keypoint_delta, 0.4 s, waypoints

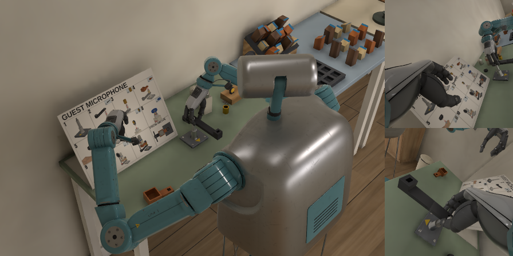R 11 1266 1418, 2 100 -1, -74 1 -68, 20, tips 15 30 124, 24 65 125, 7 65 125. L -231 1106 1187, 14 90 42, 10 41 -91, 43, tips 15 -17 124, 24 -76 125, 6 -75 125. Base. Camera 1379, 0 68 73, 100 0 0

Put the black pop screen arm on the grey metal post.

R500510500489501490511501510t504531487i498484495m499485494 L500500500500502496500498504t500500500i500500500m500500500
